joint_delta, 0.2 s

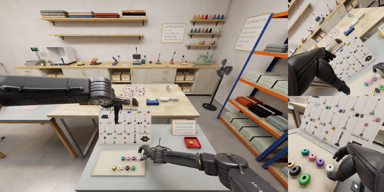R joints 53 27 -96 84 20 -26 93, 509 13 44, -9 49 -87, 98 18 0, 38, tips 13 14 104, 20 64 105, 6 64 105, -8 34 55, -18 33 49. L joints 127 40 -113 118 78 -70 80, 502 114 424, 0 0 -100, -100 0 0, 81, tips 13 10 103, 18 -89 104, 3 -90 105, -11 -90 102, -24 -88 86. Torso joints 821. Base. Camera 145 -1 736, 86 -2 -51, -2 -100 0

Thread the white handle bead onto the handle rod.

R503498497494506504497501t500500500i500500500r500500499l500500500 L500500500499500500499500 B500500500
